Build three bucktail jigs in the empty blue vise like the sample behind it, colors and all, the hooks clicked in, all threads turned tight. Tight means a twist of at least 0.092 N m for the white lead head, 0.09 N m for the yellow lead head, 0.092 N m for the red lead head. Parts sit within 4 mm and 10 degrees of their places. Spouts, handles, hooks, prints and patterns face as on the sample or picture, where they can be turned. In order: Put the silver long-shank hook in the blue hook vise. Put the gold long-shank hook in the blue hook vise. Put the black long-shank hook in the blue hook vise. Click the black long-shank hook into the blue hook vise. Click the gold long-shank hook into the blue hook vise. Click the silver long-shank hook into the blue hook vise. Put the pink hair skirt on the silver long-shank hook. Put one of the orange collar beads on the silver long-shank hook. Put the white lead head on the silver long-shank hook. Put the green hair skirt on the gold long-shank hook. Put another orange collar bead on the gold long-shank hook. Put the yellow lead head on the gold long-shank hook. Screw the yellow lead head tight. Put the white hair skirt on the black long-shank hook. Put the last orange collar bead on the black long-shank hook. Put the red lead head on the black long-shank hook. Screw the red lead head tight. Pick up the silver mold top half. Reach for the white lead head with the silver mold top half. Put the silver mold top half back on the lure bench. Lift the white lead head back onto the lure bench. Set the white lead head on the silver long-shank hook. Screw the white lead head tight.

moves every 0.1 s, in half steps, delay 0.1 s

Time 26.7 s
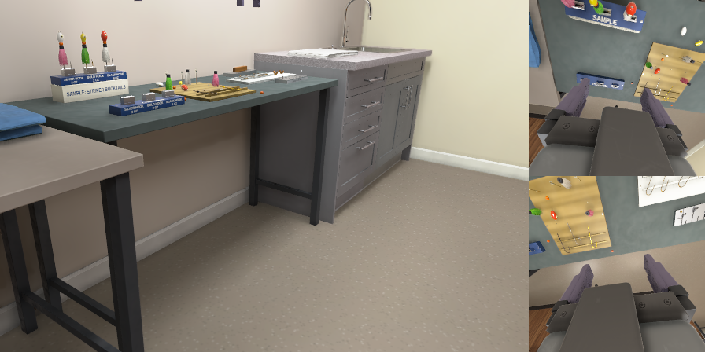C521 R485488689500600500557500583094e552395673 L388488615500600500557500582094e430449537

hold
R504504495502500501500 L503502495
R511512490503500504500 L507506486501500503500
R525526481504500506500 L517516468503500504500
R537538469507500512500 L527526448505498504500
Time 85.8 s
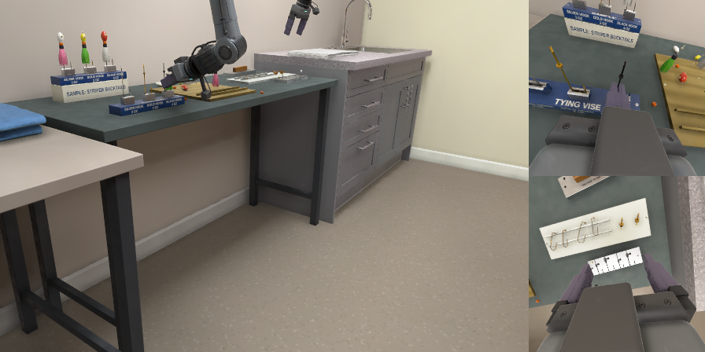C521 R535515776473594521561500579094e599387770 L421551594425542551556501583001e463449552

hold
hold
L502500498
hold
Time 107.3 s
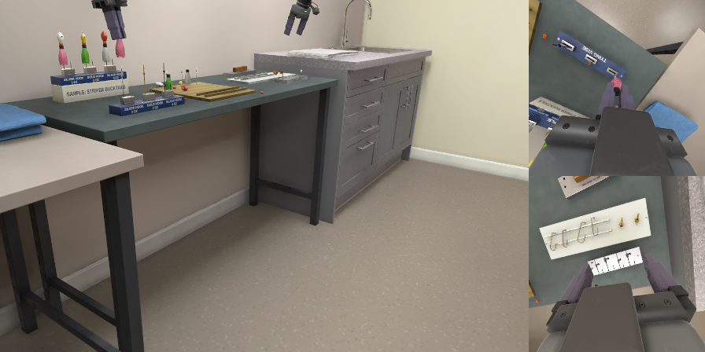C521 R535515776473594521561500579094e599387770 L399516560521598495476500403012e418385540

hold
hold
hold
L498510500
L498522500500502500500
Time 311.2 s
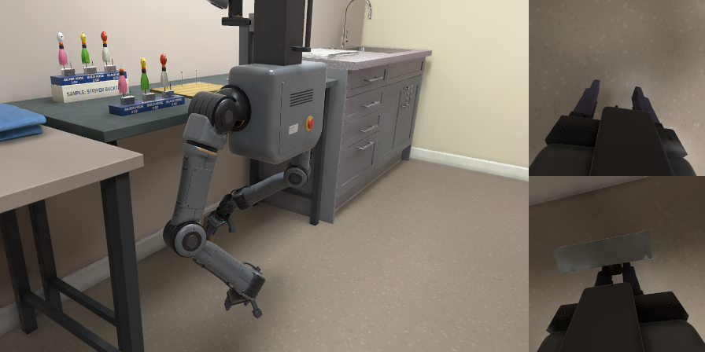C521 R444738687458586529557500582022e538642643 L482744567475582552590500543060e451638501

hold
hold
hold
hold
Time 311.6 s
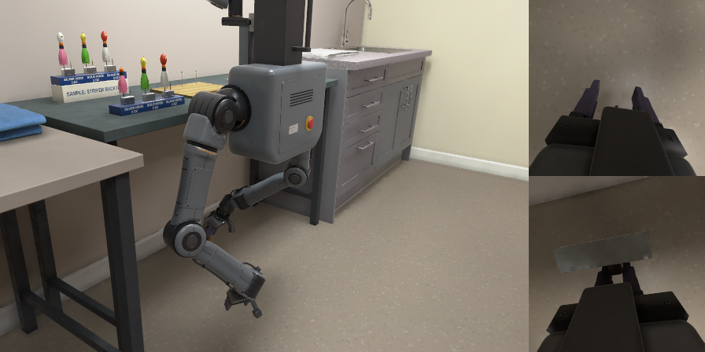C521 R444738687457586529557500582022e538642643 L482744567475582552590500543060e451638501

hold
hold
hold
hold
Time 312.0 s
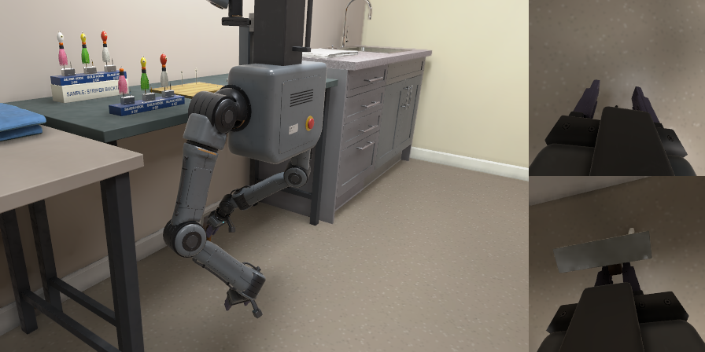C521 R444738687457586529557500582022e538642643 L482744567475582552590500543060e451638501

hold
hold
hold
hold
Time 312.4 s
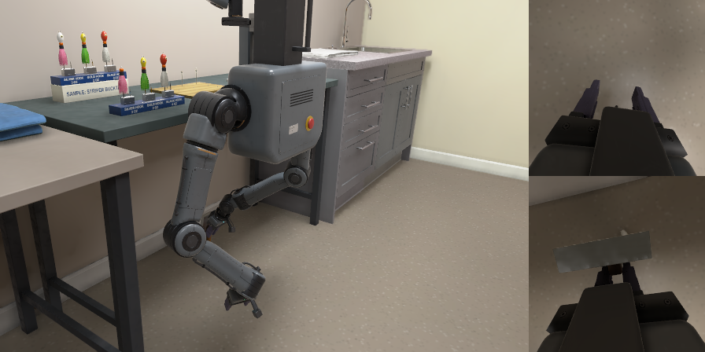C521 R444738687457586529557500582022e538642643 L482744567475582552590500543060e451638501

hold
hold
hold
hold
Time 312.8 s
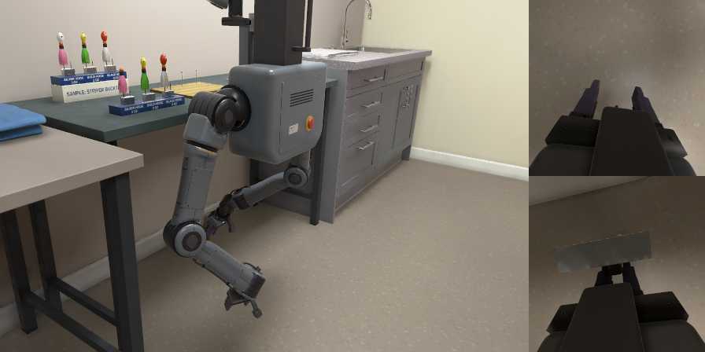C521 R444738687457586529557500582022e538642643 L482744567475582552590500543060e451638501

hold
hold
hold
hold
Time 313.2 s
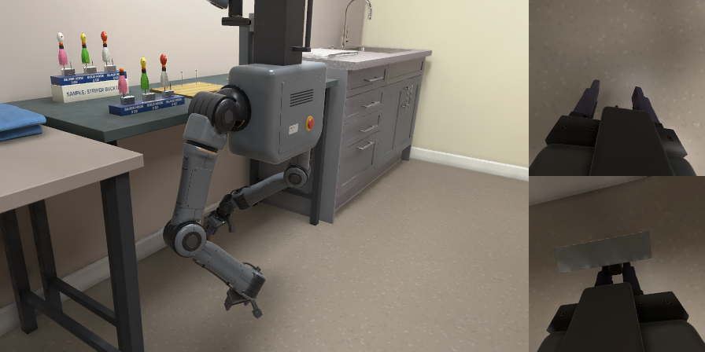C521 R444738687457586529557500582022e538642643 L482744567475582552590500543060e451638501

hold
hold
R499484502e508500508
R499472502e516500509
